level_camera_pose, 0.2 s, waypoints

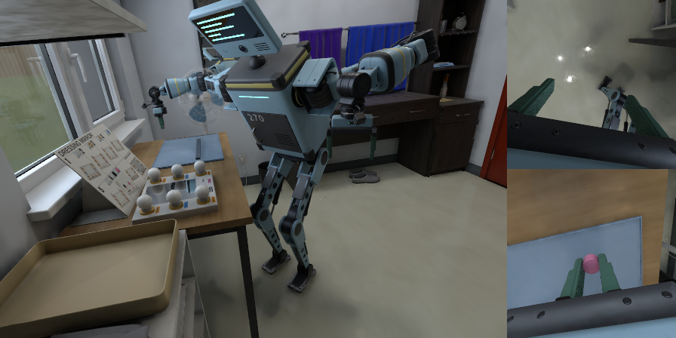R -601 342 1619, 0 100 2, -19 -2 98, 22. L 276 302 772, 1 100 0, -95 1 33, 110. Base. Camera 474, -3 39 92, 100 9 0
R350585655500600502481498598022 L569576443501600500405501533110 B500500500

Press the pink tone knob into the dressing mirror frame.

R352585641500600502481498598000
